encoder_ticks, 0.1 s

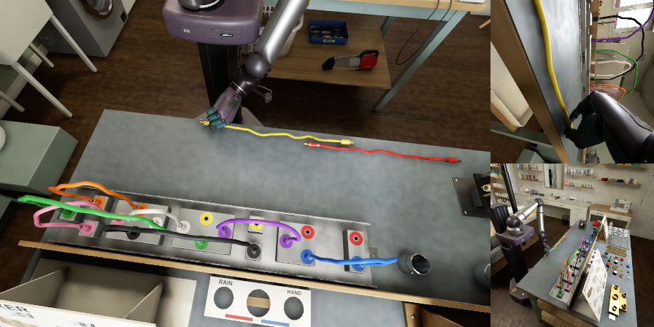R joints -81 71 -24 128 -79 33 135, 334 51 881, 7 -74 -67, 100 3 7, 2, tips 15 35 124, 16 59 125, 7 45 63, -10 42 56, -22 42 51. Torso joints 803. Base. Camera 751 219 1506, -41 -5 -91, -13 99 1
1124,2861,1771,3502,1150,2428,3582,2,15,35,124,16,59,125,7,45,63,-10,42,56,-22,42,51,803,0,0,2048

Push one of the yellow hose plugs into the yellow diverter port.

1125,2837,1760,3517,1145,2427,3569,0,19,63,112,21,31,111,7,45,63,-10,43,56,-21,41,51,803,0,0,2048
